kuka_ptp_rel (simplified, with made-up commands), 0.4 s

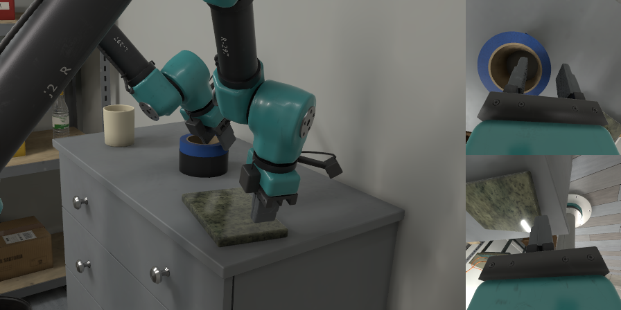R joints 0 27 121 -16 26 41, 539 -272 917, 12 22 -97, -45 -85 -26, 0. L joints -17 49 101 -92 25 95, 761 28 935, 57 -1 -82, 0 -100 1, 50. Camera -162 -776 1299, 73 60 -31, 64 -76 4

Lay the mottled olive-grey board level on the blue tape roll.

L: PTP_REL {A1 -4.27, A2 -3.00, A3 -7.31, A4 35.56, A5 3.97, A6 -36.28}
